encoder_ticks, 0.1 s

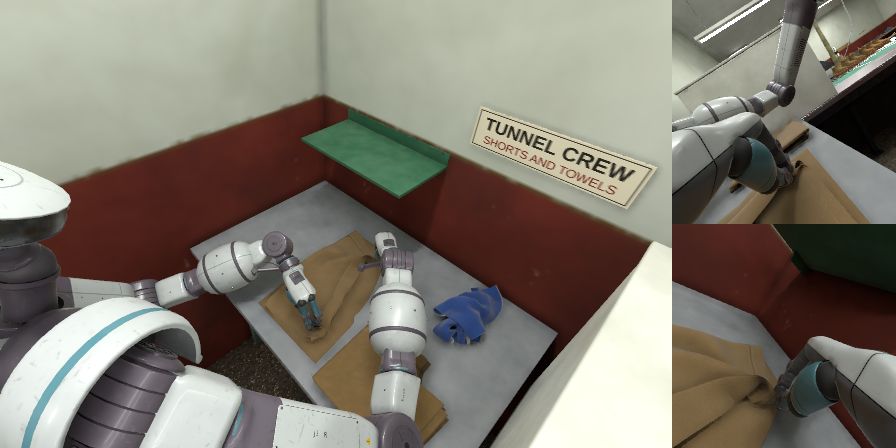R joints 49 47 -22 93 55 -42 -5, 828 -365 48, 32 12 -94, 88 33 34, 0, tips 22 50 154, 32 67 155, 5 62 155. L joints 57 6 -48 92 88 -81 -64, 496 -251 40, -25 -40 -88, 45 76 -47, 0, tips 21 -51 154, 30 -62 155, 6 -59 154. Torso joints 459. Base. Camera -3 -545 952, 69 29 -67, 39 -92 0
2610,2584,1796,3106,2678,1567,1995,0,22,50,154,32,67,155,5,62,155,2700,2119,1506,3098,3054,1128,1320,0,21,-51,154,30,-62,155,6,-59,154,459,0,0,2048

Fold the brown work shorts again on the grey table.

2610,2584,1796,3106,2678,1567,1995,0,24,80,142,29,47,147,6,53,150,2700,2119,1506,3098,3054,1128,1320,0,24,-78,142,28,-44,147,7,-52,150,459,0,0,2048
